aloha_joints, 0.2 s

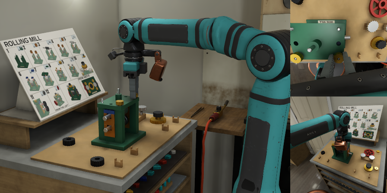R joints 28 -10 104 0 87 145, 492 -231 171, 0 0 -100, 12 -99 0, 23. Camera -54 1172 576, 33 -91 -27, -94 -34 0
[0.491, -0.182, 1.811, -0.002, 1.512, 2.531, 0.21]

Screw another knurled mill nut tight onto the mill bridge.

[0.491, -0.181, 1.811, -0.001, 1.513, 2.578, 0.00]
